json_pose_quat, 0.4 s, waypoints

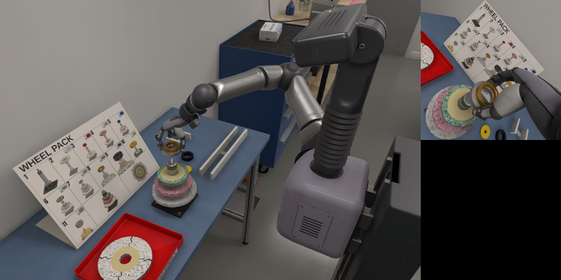R 502 -51 228, -5 16 -99, 97 23 -1, 52, tips 13 8 105, 20 72 105, 6 72 105, -9 36 47. Base. Camera 38 558 806, 38 -71 -59, -88 -47 0
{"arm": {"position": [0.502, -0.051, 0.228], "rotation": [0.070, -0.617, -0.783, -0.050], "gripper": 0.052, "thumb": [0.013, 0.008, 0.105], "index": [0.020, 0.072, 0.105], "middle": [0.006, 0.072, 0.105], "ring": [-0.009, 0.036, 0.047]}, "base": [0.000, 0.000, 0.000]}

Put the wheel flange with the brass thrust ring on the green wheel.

{"arm": {"position": [0.499, -0.040, 0.227], "rotation": [0.071, -0.616, -0.783, -0.052], "gripper": 0.037, "thumb": [0.014, 0.030, 0.102], "index": [0.019, 0.060, 0.105], "middle": [0.005, 0.061, 0.103]}}
